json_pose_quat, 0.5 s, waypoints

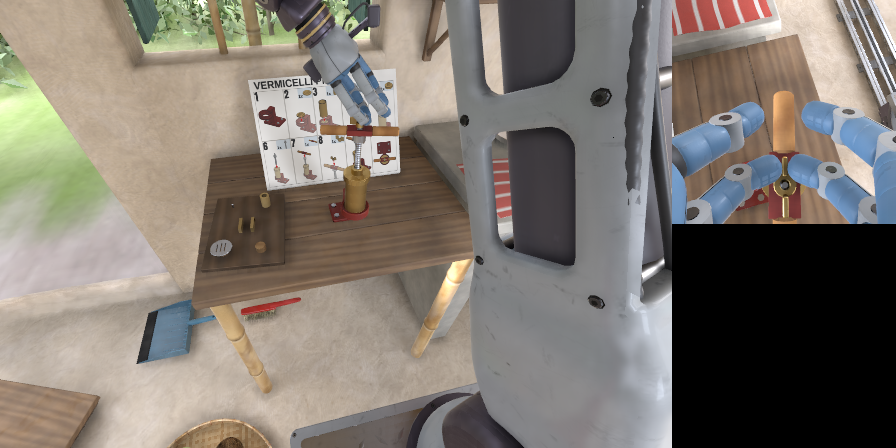R 804 -7 324, -17 -59 -79, -97 24 2, 23, tips 19 -20 146, 18 19 146, -18 10 143, -18 -9 143. Camera 309 173 568, 68 -15 -72, -21 -98 0
{"arm": {"position": [0.804, -0.007, 0.324], "rotation": [0.264, 0.584, -0.743, 0.191], "gripper": 0.023, "thumb": [0.019, -0.020, 0.146], "index": [0.018, 0.019, 0.146], "middle": [-0.018, 0.010, 0.143], "ring": [-0.018, -0.009, 0.143]}}

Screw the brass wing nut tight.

{"arm": {"gripper": 0.055, "thumb": [0.019, -0.037, 0.147], "index": [0.018, 0.037, 0.146], "middle": [-0.018, 0.035, 0.147], "ring": [-0.018, -0.036, 0.146]}}
